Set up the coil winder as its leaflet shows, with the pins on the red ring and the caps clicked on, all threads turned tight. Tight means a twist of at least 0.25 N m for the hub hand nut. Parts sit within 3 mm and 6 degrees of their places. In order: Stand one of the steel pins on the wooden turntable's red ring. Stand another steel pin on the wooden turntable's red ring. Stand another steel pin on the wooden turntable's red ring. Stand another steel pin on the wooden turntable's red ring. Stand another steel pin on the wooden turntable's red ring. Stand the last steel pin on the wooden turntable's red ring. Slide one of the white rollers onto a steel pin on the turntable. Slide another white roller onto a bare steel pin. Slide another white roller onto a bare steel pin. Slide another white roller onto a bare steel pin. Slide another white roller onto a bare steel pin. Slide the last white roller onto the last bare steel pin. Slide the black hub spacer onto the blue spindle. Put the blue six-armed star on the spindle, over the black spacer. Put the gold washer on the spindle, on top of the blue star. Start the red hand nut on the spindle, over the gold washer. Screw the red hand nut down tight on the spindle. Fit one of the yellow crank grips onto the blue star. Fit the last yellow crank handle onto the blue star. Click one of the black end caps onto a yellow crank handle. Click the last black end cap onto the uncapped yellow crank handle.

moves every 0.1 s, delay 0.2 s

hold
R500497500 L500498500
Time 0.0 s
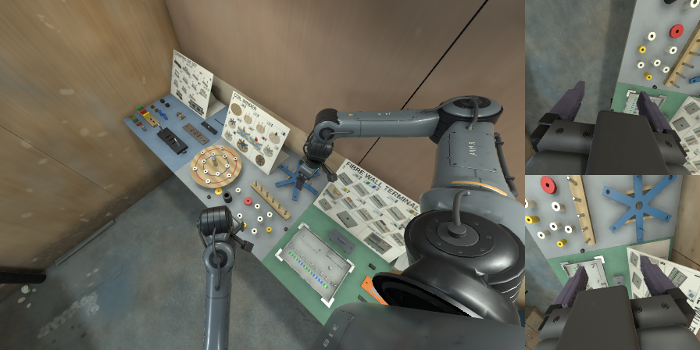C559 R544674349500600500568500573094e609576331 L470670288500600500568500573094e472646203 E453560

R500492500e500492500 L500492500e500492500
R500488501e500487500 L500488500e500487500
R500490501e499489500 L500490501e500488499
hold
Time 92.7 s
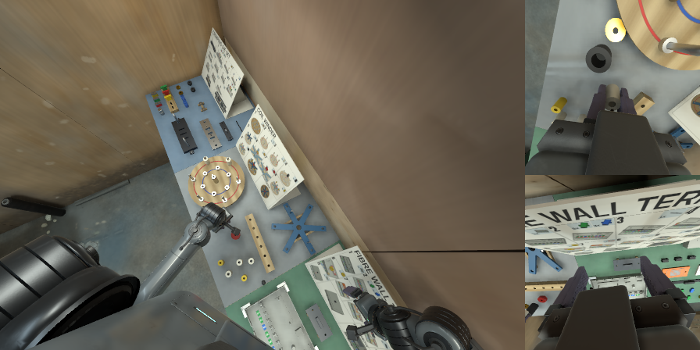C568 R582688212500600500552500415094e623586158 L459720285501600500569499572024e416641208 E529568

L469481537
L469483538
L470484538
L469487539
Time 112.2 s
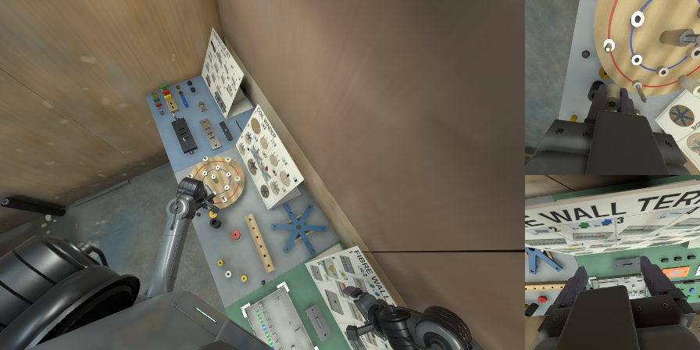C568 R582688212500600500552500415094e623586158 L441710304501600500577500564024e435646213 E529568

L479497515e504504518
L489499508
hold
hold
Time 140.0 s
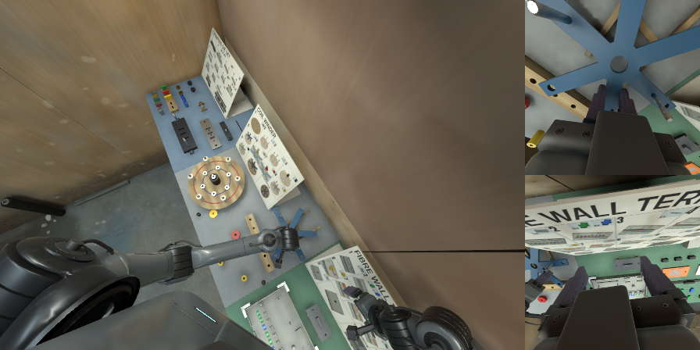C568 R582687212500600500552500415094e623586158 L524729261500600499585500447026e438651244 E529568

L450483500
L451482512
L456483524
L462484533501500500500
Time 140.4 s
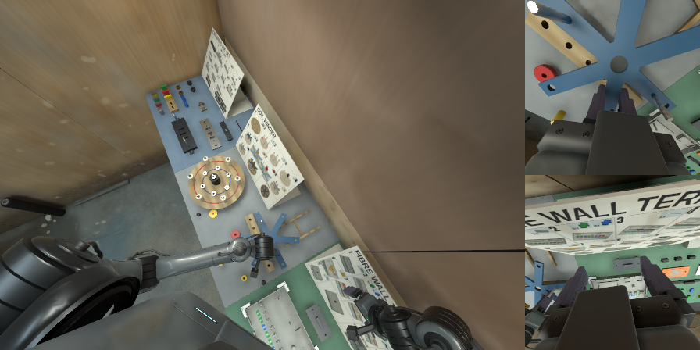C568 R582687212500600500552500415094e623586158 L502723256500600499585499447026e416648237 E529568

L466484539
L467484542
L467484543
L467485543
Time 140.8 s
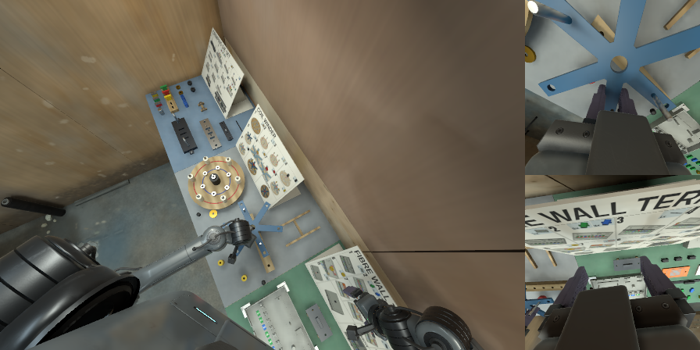C568 R582687212500600500552500415094e623586158 L484715269500600499584499446026e408644224 E529568

L467486544
L467487544
L467489544
L467492544e534508520
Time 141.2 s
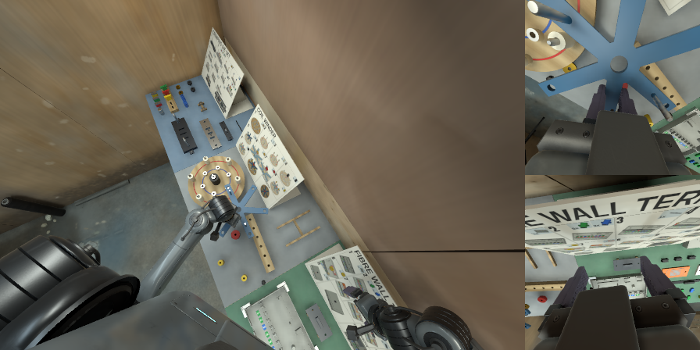C568 R582687212500600500552500415094e623586158 L468709287500600499584499446026e422645213 E529568

L467494544e528508528
L468496544e520508534
L468499545e512508538
L470500543e505506539
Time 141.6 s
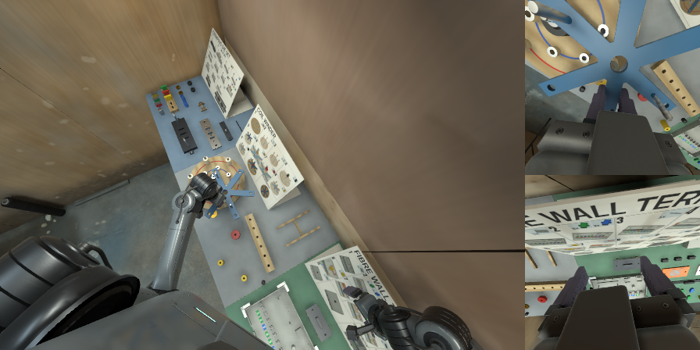C568 R582688212500600500552500415094e623586158 L453706306500600499584499446026e437648220 E529568

L476500534e501504532
L485500524e499502522
L494500512e499501512
L499499505
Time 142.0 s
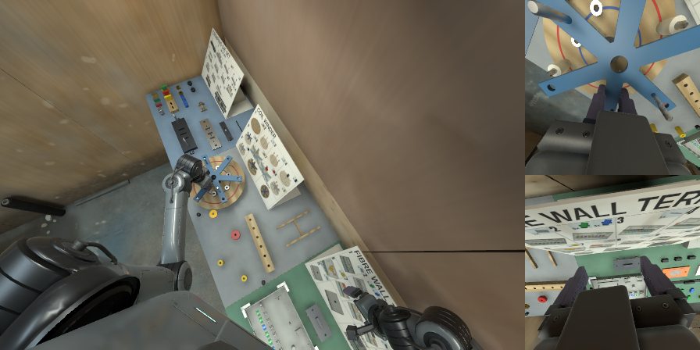C568 R582688212500600500552500415094e623586158 L439706323500600499585499447026e441650235 E529568

hold
hold
hold
hold
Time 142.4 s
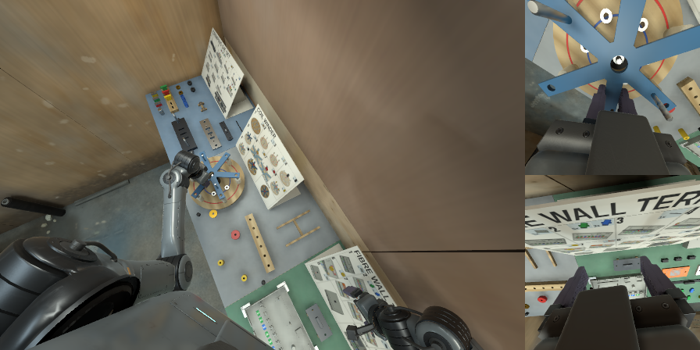C568 R582688212500600500552500415094e623586158 L437707326500600499585500447026e440650238 E529568

L501499500502500499500
L501500500503500498500
L501506500
L501511501
L500513500
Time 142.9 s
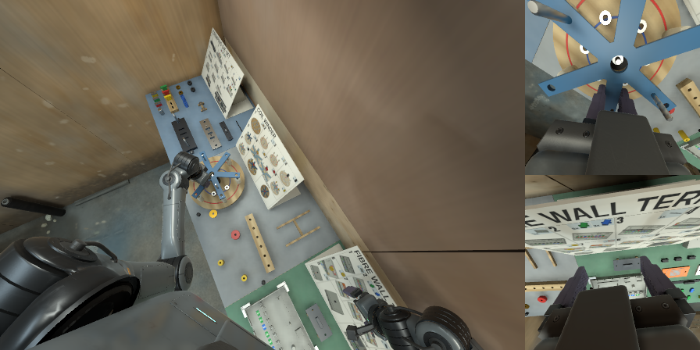C568 R582688212500600500552500415094e623586158 L438707326501600501585499447026e441650237 E529568

L499512500
L500512501
L501510501
L500505500
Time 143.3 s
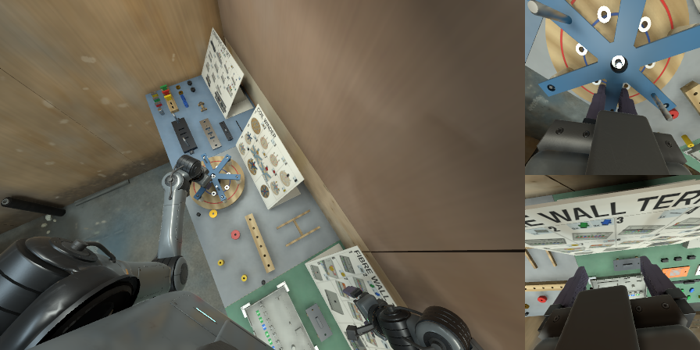C568 R582688212500600500552500415094e623586158 L438713326501600501585500447026e437651237 E529568

hold
L500500501
hold
L500501500501500500514
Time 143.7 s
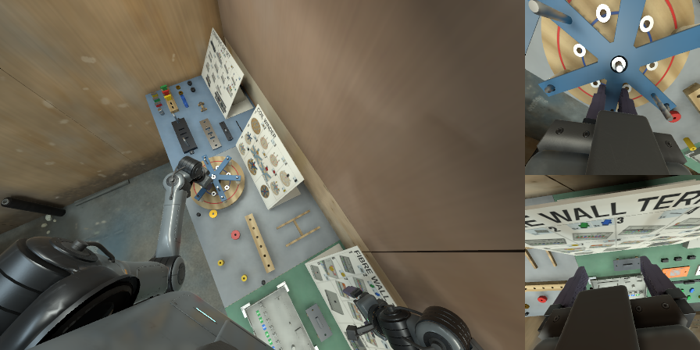C568 R582688212500600500552500415094e623586158 L438716326501600501584500447026e435651237 E529568

hold
hold
hold
hold
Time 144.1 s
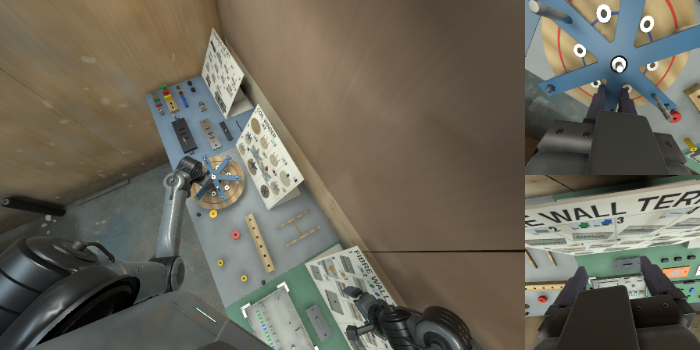C568 R582688212500600500552500415094e623586158 L438716326501600501585500447026e435651237 E529568

hold
L500498500
L500491500
L501484497500499500518
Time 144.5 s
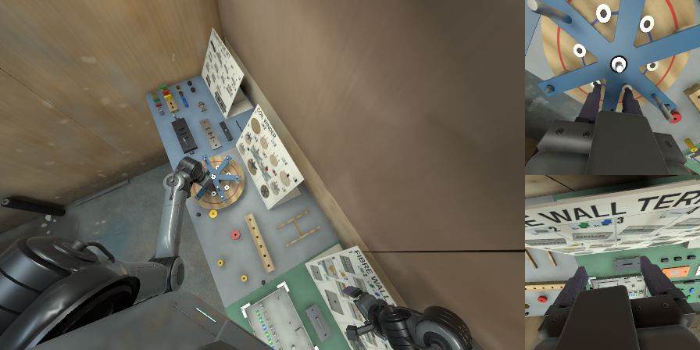C568 R582688212500600500552500415094e623586158 L438716326501600502584500447040e434651237 E529568

L503484487501494499500
L504487476502488499500
L504490469502485500500
L504492468502484499500
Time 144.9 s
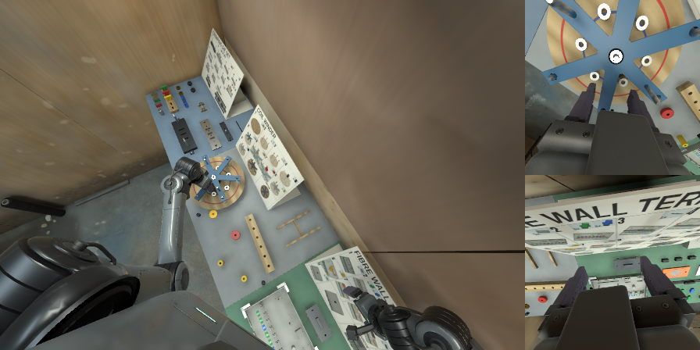C568 R578689207500600500552500414094e618587153 L435711317502600503588500452058e434651229 E529568

L505494468502484499500
L505500468502484499500
L504516473502486499500
L503533478502489499500
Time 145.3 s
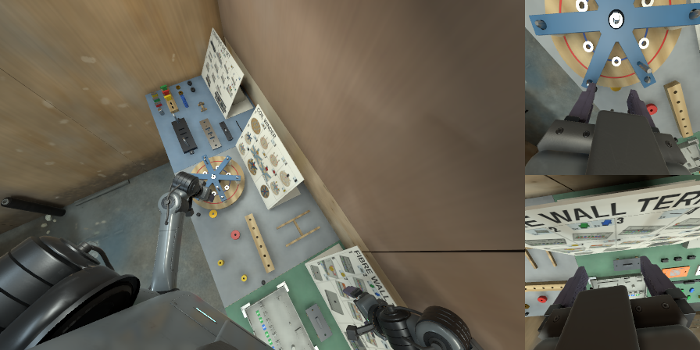C568 R582688212500600500552500415094e623586158 L441707308501600507597500475058e438647217 E529568

L502540482501492500500
L502540485501493500500
L502531489501495499500
L501520493501497499500
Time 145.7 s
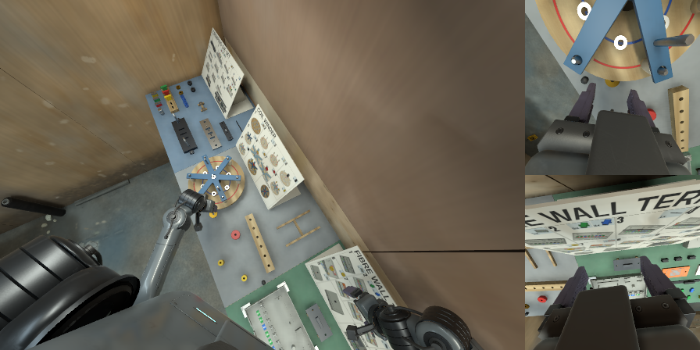C568 R582688212500600500552500415094e623586158 L442721298500600509600501491058e424643208 E529568

L501510496
L500503499500499500500
hold
hold
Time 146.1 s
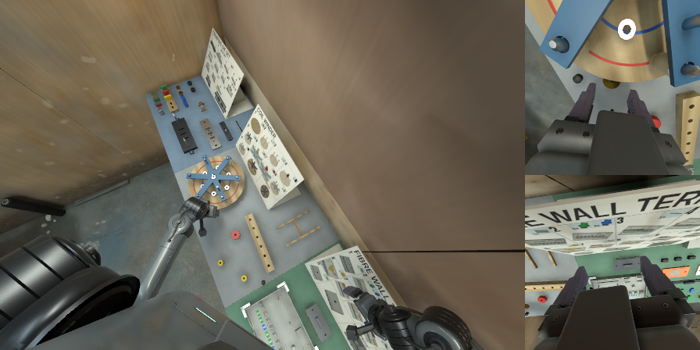C568 R582688212500600500552500415094e623586158 L442728295501599510600500495058e420642208 E529568

L500506500
L499513499
L499520499
L499525499
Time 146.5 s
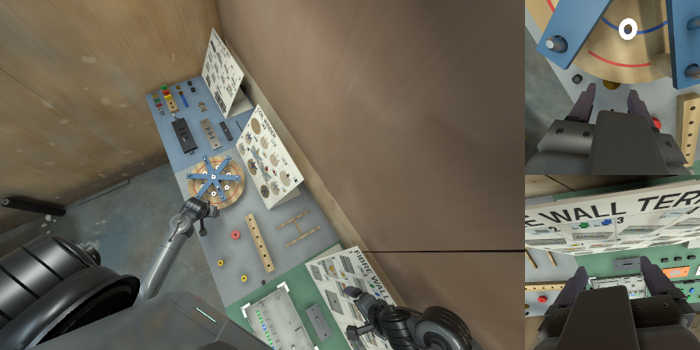C568 R582688212500600500552500415094e623586158 L442730296501599510600500496058e420643208 E529568

L500521500e495503510
L500514500
L499507500
hold
